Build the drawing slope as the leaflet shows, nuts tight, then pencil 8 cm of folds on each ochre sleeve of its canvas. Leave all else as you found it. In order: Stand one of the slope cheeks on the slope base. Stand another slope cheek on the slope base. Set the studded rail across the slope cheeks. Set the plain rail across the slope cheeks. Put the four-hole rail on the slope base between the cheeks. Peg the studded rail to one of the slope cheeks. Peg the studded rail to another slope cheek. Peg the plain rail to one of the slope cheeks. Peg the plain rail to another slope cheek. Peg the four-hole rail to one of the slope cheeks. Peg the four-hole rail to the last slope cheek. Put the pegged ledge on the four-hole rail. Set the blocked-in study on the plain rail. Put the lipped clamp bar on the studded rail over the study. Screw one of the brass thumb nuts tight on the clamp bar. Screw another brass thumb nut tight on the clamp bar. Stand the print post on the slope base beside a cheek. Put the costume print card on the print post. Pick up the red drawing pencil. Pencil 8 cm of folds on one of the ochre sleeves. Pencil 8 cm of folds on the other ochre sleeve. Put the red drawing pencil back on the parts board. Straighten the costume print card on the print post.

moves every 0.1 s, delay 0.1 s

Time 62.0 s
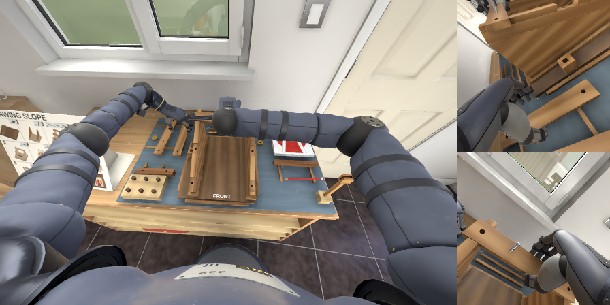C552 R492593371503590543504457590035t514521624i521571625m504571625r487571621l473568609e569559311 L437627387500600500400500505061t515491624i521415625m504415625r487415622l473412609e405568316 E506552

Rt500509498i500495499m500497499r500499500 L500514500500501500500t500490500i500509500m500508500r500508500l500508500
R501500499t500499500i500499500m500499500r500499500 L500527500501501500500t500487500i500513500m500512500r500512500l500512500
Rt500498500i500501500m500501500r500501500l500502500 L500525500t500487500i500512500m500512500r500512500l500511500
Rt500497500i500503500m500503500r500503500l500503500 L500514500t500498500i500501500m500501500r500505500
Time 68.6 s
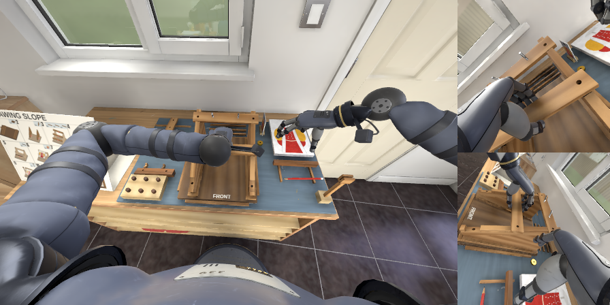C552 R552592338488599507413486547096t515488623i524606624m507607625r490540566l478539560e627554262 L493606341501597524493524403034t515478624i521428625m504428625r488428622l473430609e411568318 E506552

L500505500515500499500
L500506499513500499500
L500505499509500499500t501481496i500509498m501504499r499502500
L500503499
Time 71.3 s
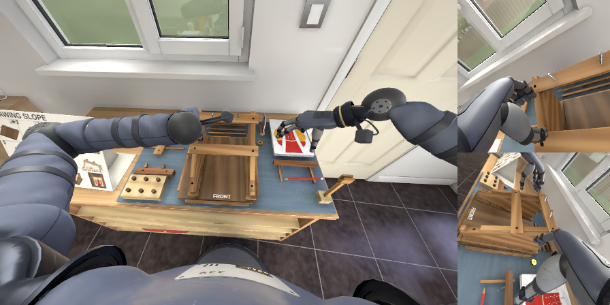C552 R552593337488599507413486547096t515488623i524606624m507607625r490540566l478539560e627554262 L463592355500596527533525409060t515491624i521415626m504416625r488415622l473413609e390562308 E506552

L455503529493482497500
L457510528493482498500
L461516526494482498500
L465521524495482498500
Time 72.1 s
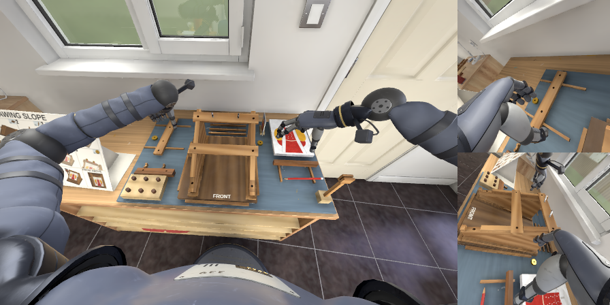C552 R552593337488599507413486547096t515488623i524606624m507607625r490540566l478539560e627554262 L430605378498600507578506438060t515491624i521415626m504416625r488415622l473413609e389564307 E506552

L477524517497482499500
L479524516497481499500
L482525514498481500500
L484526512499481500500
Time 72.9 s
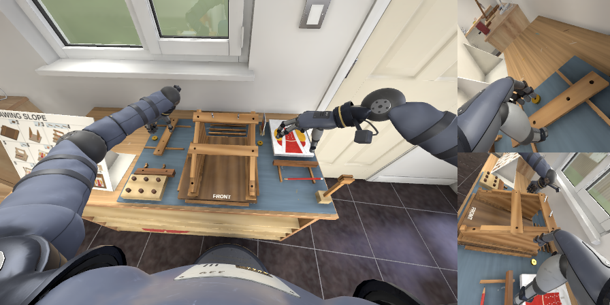C552 R552593337488599507413486547096t515488623i524606624m507607625r490540566l478539560e627554262 L415628388500600499599500489060t515491624i521415626m504416625r488415622l473413609e404573314 E506552

hold
L500499499
L500502500t500495500i500504500m500504500r500504500l500503500
L500514500t500487500i500511500m500512500r500512500l500511500
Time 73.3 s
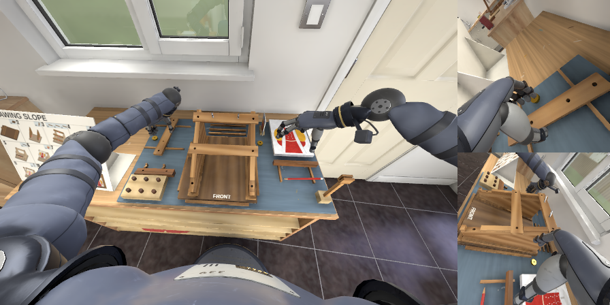C552 R552593337488599507413486547096t515488623i524606624m507607625r490540566l478539560e627554262 L415628389500600500599500490060t515491624i521415626m504416625r488415622l473413609e404573314 E506552

L501525500i500511500m500512500r500512500e504507499
L501522500t500489500i500511500m500511500r500511500l499509499
L500512500t500492499i500505499m500502499l499506500
L500506499t502478494i499511497m500505498r500504500l500505500
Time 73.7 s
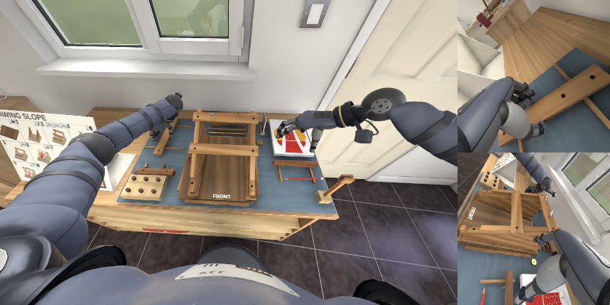C552 R552592337488599507413486547096t515488623i524606624m507607625r490540566l478539560e627554262 L415636389500600500599500490037t515480624i521427626m504427626r488428622l473425609e406575314 E506552

Lt504464487i499517495m500509497r500505499
Lr500506498
Lt503466488i500519495m500511497r500507498l500502500
L499502500500500500500t503469489i500518496
L499501500t502472491i500516497m500510498r501505499
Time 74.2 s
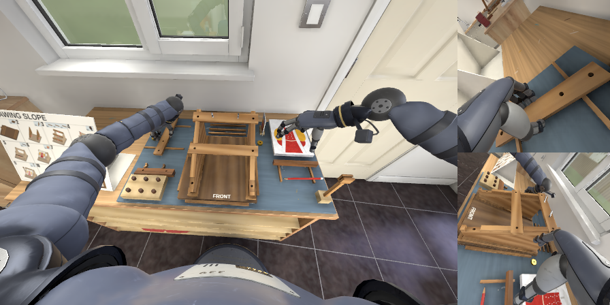C552 R552592337488599507413486547096t515488623i524606624m507607625r490540566l478539560e627554262 L415636389500600500599500489033t516477624i521428625m504428625r487428622l473430609e406575314 E506552

L500499500t502475492i499513497m500508498
L500495500t501478494i499512497m500507498
L499488500t500482496i499510498r500504499
L500483498501500499500t499484496i500509498m500506498r500503499
L505482492503503496500t499485497i500508499m500505499
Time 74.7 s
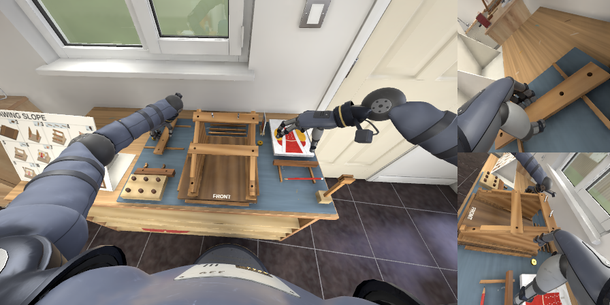C552 R552593337488599507413486547096t515488623i524606624m507607625r490540566l478539560e627554262 L415634388499600500599500489034t516477624i521428625m504428625r488428622l473430609e405574313 E506552

L511483486504505493500t499485496r500502500
L515482480503503495500t499484496i500508498
L519480478
L519482480497497503500
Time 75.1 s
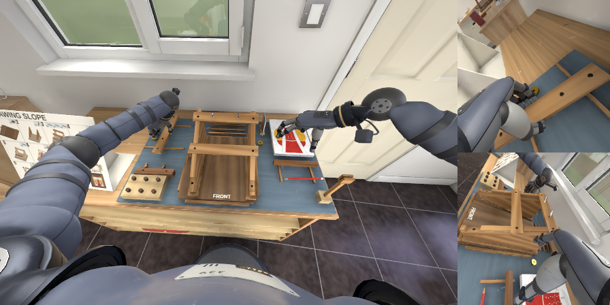C552 R552592337488599507413486547096t515488623i524606624m507607625r490540566l478539560e627554262 L421625382507600505599494485035t516478624i521428625m504428625r487428622l473430609e396573309 E506552

L516485485495495507500t499481495i500510498m501506498r500504499
L510491493496497506500t500479495
Li500511498
hold
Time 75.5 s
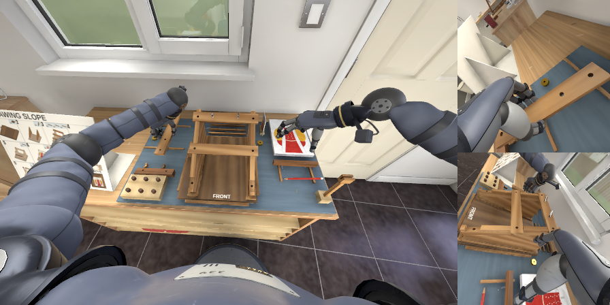C552 R552593337488599507413486547096t515488623i524606624m507607625r490540566l478539560e627554262 L425620376499600501599501489034t515478624i521428625m504428625r487428622l473430609e399572311 E506552

Lr501504499
L500499499
R501497500e500494500 L501496500t499480495i500510498e499494501
R500492500e500489500 L500491500e499488501
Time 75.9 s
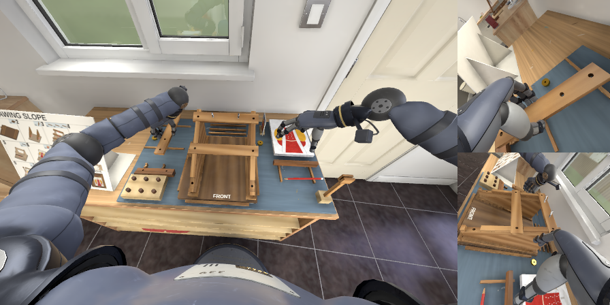C552 R552592337488599507413486547096t515488623i524606624m507607625r490540566l478539560e627553262 L426620376499600500599501489034t515478624i521428625m505428625r488428622l473430609e400571312 E506552

R500485500e500485500 L499485500e500484500
R499480499e500480500 L500480499e500481500
R500476499e500479500 L501476499t499481495i500509498r500503499e500479500
R500474500e500478500 L500473500e500477500
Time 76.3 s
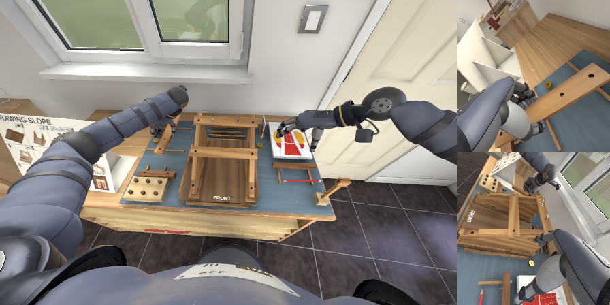C552 R552592337488599507413486547096t515488623i524606624m507607625r490540566l478539560e627553262 L426620376499600500599501489034t515478624i521428625m505428625r488428622l473430609e400571312 E506552

R500475500e500477500 L500475500e500477500
R500478500e500478500 L500478500e500478500
R500480499e500479500 L500479500e500479500
R500480500e500479500 L500479500e500479500
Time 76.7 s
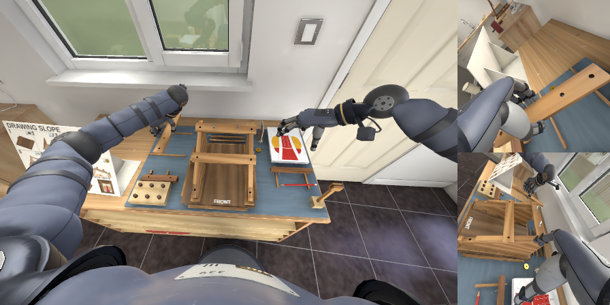C552 R552591337488599507413486547096t515488623i524606624m507607625r490540566l478539560e627551262 L426619376499600500599501489034t515478624i521428625m505428625r488428622l473430609e400570312 E506552

R500479500e500479500 L500479500e500479500
R500479500e500479500 L500479500e500479500
R500479499e500479500 L500479500e500479500
R500479500e500480499 L500479499e500479500
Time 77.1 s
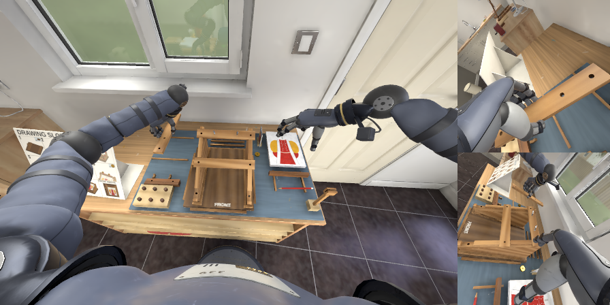C552 R552591337488599507413486547096t515488623i524606624m507607625r490540566l478539560e627551262 L425619377499600500599501489034t515478624i521428625m505428625r488428622l473430609e399570312 E506552

R500479500e500479500 L500478499e500479500
R500479500e500479500 L500478500e500479500
R500479500e500479500 L500479500e500479500
R500479499e500479499 L500479500e500479500
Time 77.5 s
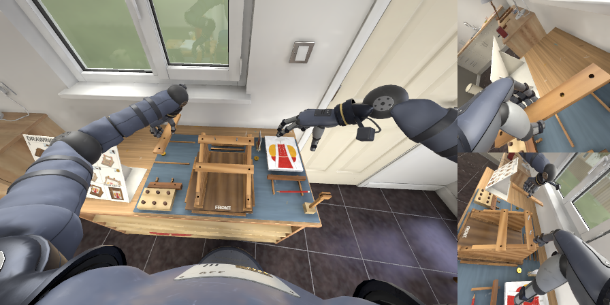C552 R552591337488599507413486547096t515488623i524606624m507607625r490540566l478539560e627551262 L426618376499600500599501489034t515478624i521428625m505428625r488428622l473430609e400570312 E506552

R500480499e500479499 L500480500e500479500
R500484500e500480499 L500484500e500481500
R500490500e500485500 L500489499e500486500
R500495500 Le500494499
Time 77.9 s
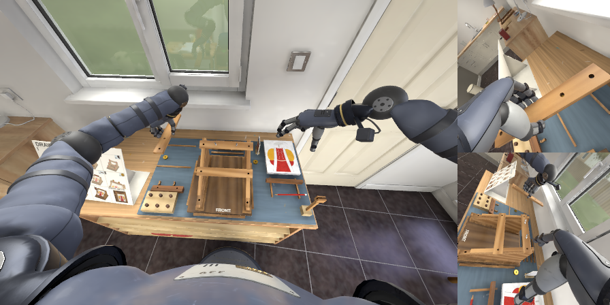C552 R552592337488599507413486547096t515488623i524606624m507607625r490540566l478539560e627552262 L426620377499600500599501489034t515478624i521428625m505428625r488428622l473430609e400571312 E506552

hold
hold
hold
L500498500
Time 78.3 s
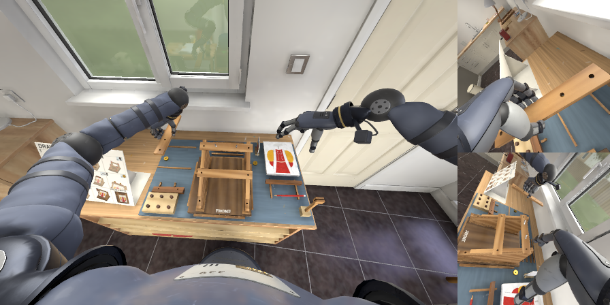C552 R552593337488599507413486547096t515488623i524606624m507607625r490540566l478539560e627553262 L425621376499600500599501489034t515478624i521428625m505428625r488428622l473430609e400572312 E506552

B500500499
L500499500 B500500490
B500500474
R502500499 L502499500 B500500457
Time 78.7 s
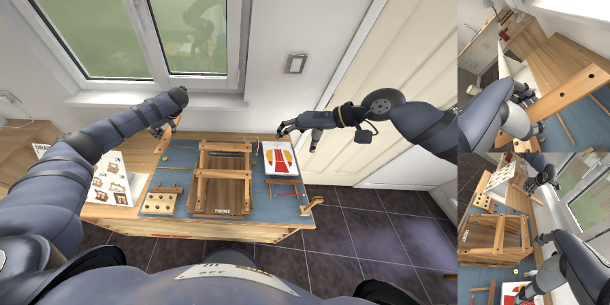C552 R552593337488599507413486547096t515488623i524606624m507607625r490540566l478539560e627553263 L426621376500600500599500489034t515478624i521428625m505428625r488428622l473430609e399572311 E506552

L504498500 B500500448
B500500449
B500500460
B500500478
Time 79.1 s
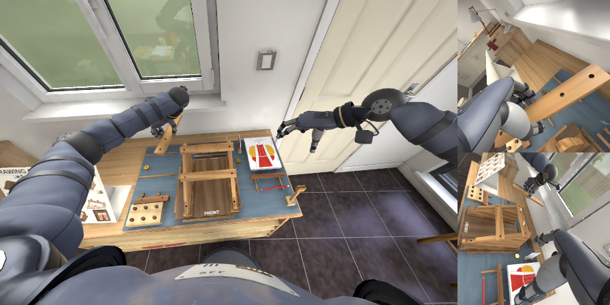C552 R552593337488599507413486547096t515488623i524606624m507607625r490540566l478539560e626553262 L426620377499600500599501489034t515478624i521428625m505428625r488428622l473430609e399572312 E506552

hold
R496499501 L495501500
hold
hold
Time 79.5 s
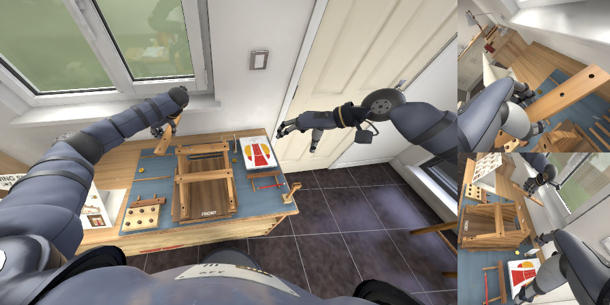C552 R552593337488599507413486547096t515488623i524606624m507607625r490540566l478539560e628553262 L426621376499600500599501489034t515478624i521428625m505428625r488428622l473430609e400572312 E506552

hold
hold
hold
R498499500
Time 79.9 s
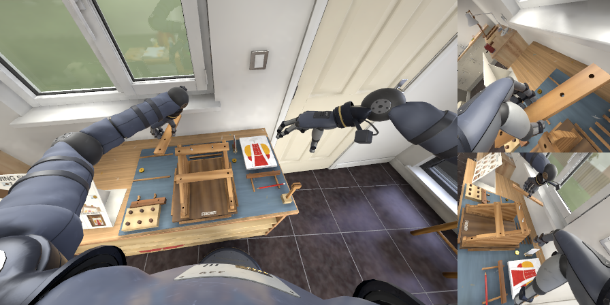C552 R552593337488599507413486547096t515488623i524606624m507607625r490540566l478539560e627553262 L425620377499600500599501489034t515478624i521428625m505428625r488428622l473430609e399572312 E506552

hold
hold
L498499491501505499500
L495499478503512498500
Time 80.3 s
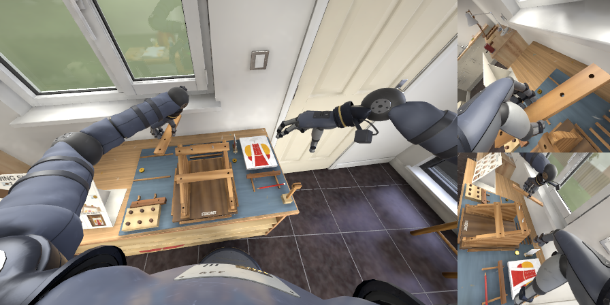C552 R552593337488599507413486547096t515488623i524606624m507607625r490540566l478539560e627553262 L425620375500600501599500486034t515478624i521428625m505428625r488428622l473430609e397572310 E506552

L494502468505516497500
L497506465505518497500
L503510465505518498500
L510512466505518499500
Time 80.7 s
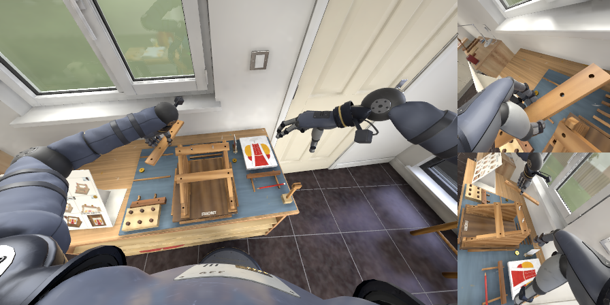C552 R552592337488599507413486547096t515488623i524606624m507607625r490540566l478539560e628553262 L425623361505600508592499461034t515478624i521428625m505428625r488428622l473430609e383573298 E506552

R502501501 L517514467505518499500e482500479
L523516469506517500500e488502485
L526518470506517500500
L528519471505517501500
